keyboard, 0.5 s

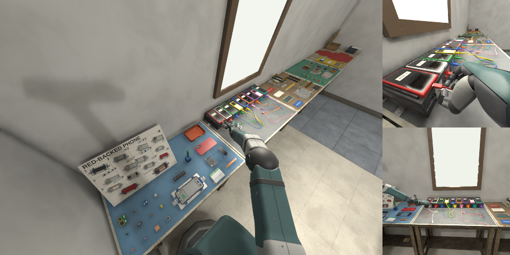R 273 769 672, -44 70 56, 77 -2 64, 0, tips 17 35 107, 19 57 108, 6 44 74. Base. Head 52 50. Camera 825, 0 77 64, 100 0 0

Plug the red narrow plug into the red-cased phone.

> thumb 0 1 0
